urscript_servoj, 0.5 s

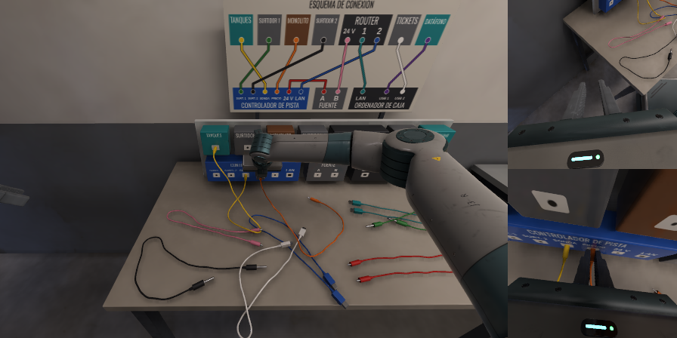R joints 90 14 -103 80 59 -65 76, 804 -28 71, 56 0 -83, 1 -100 0, 10. L joints 116 96 -98 107 106 -75 -23, 501 555 245, 47 -33 -82, -57 -82 0, 30. Torso joints 648. Base. Head 0 36. Camera 137 1 590, 81 0 -59, 0 -100 0
servoj([1.5778, 0.2481, -1.8048, 1.3961, 1.0228, -1.1417, 1.3325]) # right
rq_move(235) # right
servoj([2.0173, 1.6786, -1.7065, 1.8630, 1.8558, -1.3164, -0.4001]) # left
rq_move(196) # left
set_torso([0.648])
set_base([0.000, 0.000, 0.0000])
set_head([-0.0019, 0.6284])

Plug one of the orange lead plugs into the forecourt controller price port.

servoj([1.5782, 0.2524, -1.8026, 1.4094, 1.0140, -1.1489, 1.3412]) # right
rq_move(185) # right
servoj([2.0182, 1.6807, -1.7050, 1.8653, 1.8558, -1.3178, -0.3996]) # left
set_base([0.001, 0.000, 0.0006])
